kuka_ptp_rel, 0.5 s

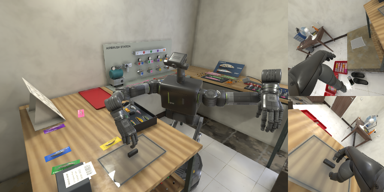R joints 110 18 -77 52 109 -76 -40, 667 -49 80, -1 0 -100, 27 96 -1, 40, tips 15 15 124, 24 70 126, 6 69 125, -10 40 66, -22 40 59. L joints 80 105 -22 110 100 -94 22, 352 491 217, 0 0 -100, -98 -17 0, 96, tips 15 12 123, 21 -106 124, 4 -106 125, -13 -107 122, -28 -104 102. Torso joints 129. Base. Camera 1168 341 625, -78 -48 -41, -52 85 0

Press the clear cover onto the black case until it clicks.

R: PTP_REL {A1 -0.64, A2 -0.74, A3 0.23, A4 -2.00, A5 -0.34, A6 0.46, A7 -1.10}
R: GRIP(26.0)
R: SET_thumb({thumb_x 0.0, thumb_y 7.2, thumb_z 0.1})
R: SET_index({index_x -1.2, index_y -2.8, index_z 0.0})
R: SET_middle({middle_x 1.0, middle_y -3.0, middle_z 0.0})
R: SET_ring({ring_x 0.0, ring_y 1.1, ring_z 0.0})
R: SET_little({little_x 0.9, little_y -1.0, little_z -0.1})
